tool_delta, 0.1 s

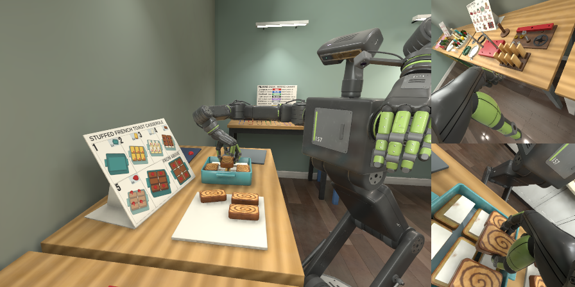R 52 295 946, 0 100 0, 99 0 -13, 43, tips 15 19 124, 24 77 125, 6 77 125, -10 41 62, -21 40 57. L 299 107 375, -1 100 0, 71 1 70, 96, tips 15 12 123, 21 -106 124, 4 -106 125, -13 -107 122, -28 -104 102. Base. Camera 1247, 0 23 97, 100 0 0

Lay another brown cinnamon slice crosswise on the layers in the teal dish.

R500500500500501500496t500502500i500499499m500499499r500500500l500500500 L500500500
